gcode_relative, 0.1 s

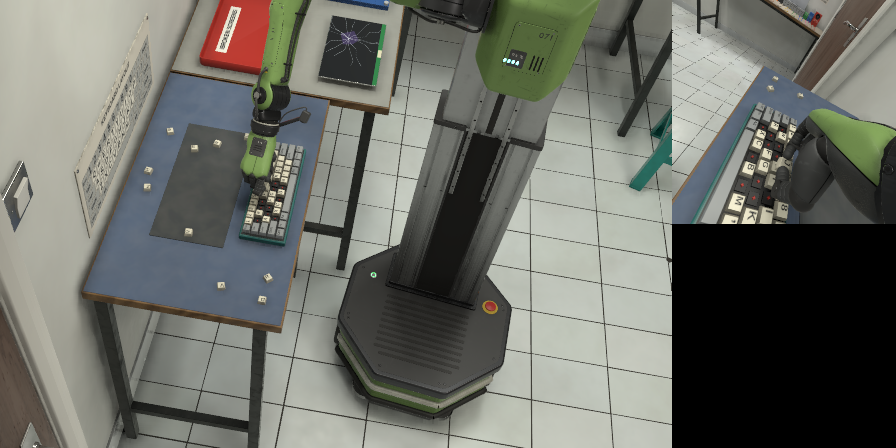R 188 -471 49, -6 6 -100, 100 -6 -6, 5, tips 18 32 107, 18 59 108, 7 44 63, -10 42 56. Base. Camera 1375 -138 1517, -61 -8 -79, -26 96 10

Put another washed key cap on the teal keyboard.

G91 G1 X-9.5 Y3.8 Z-3.3 A-0.4 B-0.5 C3.0 S0.0
